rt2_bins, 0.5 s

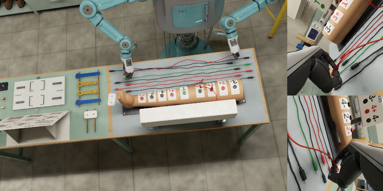R 332 -422 82, 11 -43 -89, 95 31 -4, 1, tips 18 35 106, 18 58 108, 7 44 65. L 292 257 69, 13 25 -96, -98 -13 -17, 1, tips 17 -35 106, 18 -58 107, 7 -45 65. Base. Camera 1070 -141 1808, -32 -10 -94, 8 99 -13

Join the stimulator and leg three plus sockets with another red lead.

0 160 177 171 131 128 177 255 128 128 128 128 128 128 128 128 128 155 108 153 78 95 171 255 128 128 128 128 128 128 128 128 128 128 128 128
